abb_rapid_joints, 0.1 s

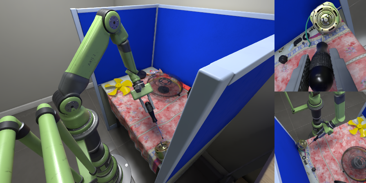R joints -11 40 124 -85 65 -18, 329 -118 167, 0 -77 -63, -94 21 -26, 31. Camera 47 -410 646, 42 63 -65, 83 -56 0
MoveAbsJ [-11.1,39.5,123.6,-84.5,65.3,-18.4], vmax, fine, tool0;
g_MoveTo 31.1;

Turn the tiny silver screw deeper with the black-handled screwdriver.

MoveAbsJ [-11.0,38.9,124.6,-86.4,63.9,-45.7], vmax, fine, tool0;
g_MoveTo 0.0;
